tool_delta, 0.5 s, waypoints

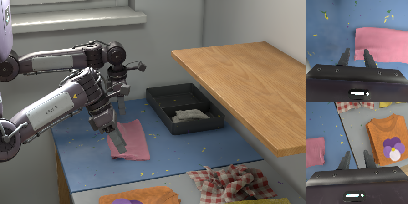R -81 715 1252, 45 89 -10, 5 -14 -99, 36. L -103 778 1627, 9 100 1, 16 0 -99, 38. Base. Camera 845, 0 42 91, 100 -1 0

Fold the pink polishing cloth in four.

R500500500500500500500 L496505543494490498500 B500500500
